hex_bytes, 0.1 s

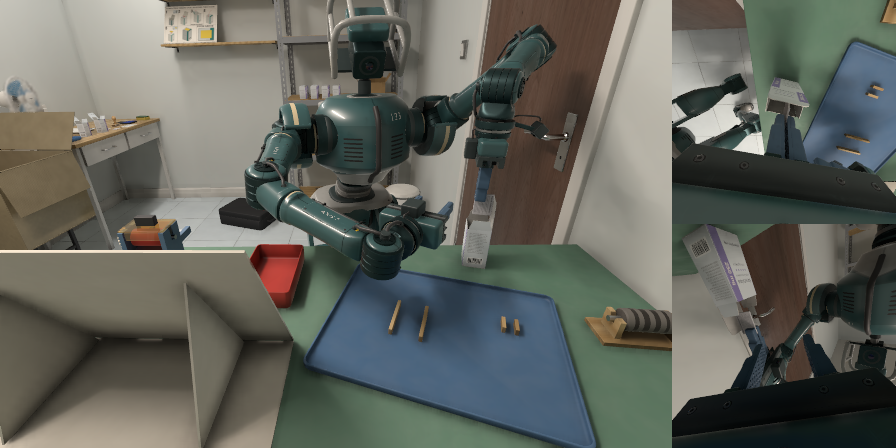R 185 268 622, 59 -5 81, -81 0 59, 52. L 293 263 659, -2 100 0, -29 0 -96, 2. Base. Camera 424, -1 44 90, 100 3 0

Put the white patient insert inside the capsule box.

80080080080080080086280B8058B77CC7FB804F61800800800
